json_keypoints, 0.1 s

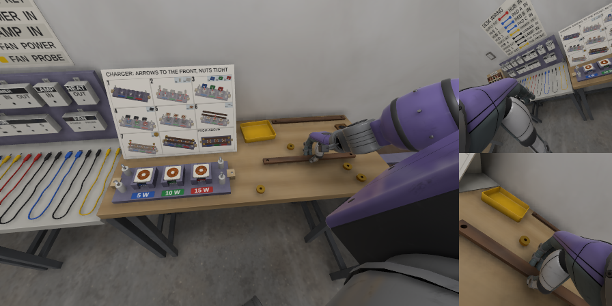R 338 -500 24, 0 0 -100, 90 -44 0, 16, tips 15 32 124, 24 63 125, 6 63 125, -10 40 62. L 240 359 378, 0 0 -100, -100 0 0, 96, tips 15 12 123, 21 -106 124, 4 -106 125, -13 -107 122. Base. Head -32 49. Camera 149 -42 501, 56 -35 -75, -53 -85 0
{"right": {"points": [338.0, -500.4, 143.7, 322.0, -492.2, 23.6, 354.7, -508.4, 23.7], "thumb": [15.2, 31.9, 123.7], "index": [24.0, 63.4, 124.9], "middle": [6.2, 63.5, 124.6], "ring": [-9.9, 40.1, 62.0]}, "left": {"points": [240.2, 359.4, 497.6, 182.3, 359.5, 377.6, 298.3, 359.5, 377.6], "thumb": [15.1, 12.0, 123.1], "index": [21.1, -105.7, 124.2], "middle": [4.0, -106.2, 125.3], "ring": [-12.5, -106.9, 121.5]}, "base": [0.0, 0.0, 0.000], "head": [-0.554, 0.850]}

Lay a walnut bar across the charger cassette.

{"right": {"points": [347.3, -487.2, 180.7, 337.9, -482.4, 60.6, 357.4, -492.0, 60.7], "thumb": [17.2, 54.1, 115.6], "index": [22.0, 50.5, 120.9], "middle": [5.6, 51.6, 120.5], "ring": [-9.9, 40.1, 59.0]}, "left": {"points": [239.9, 359.9, 497.3, 182.0, 360.0, 377.2, 298.0, 359.9, 377.3]}, "base": [-0.1, -0.1, 0.000], "head": [-0.552, 0.848]}
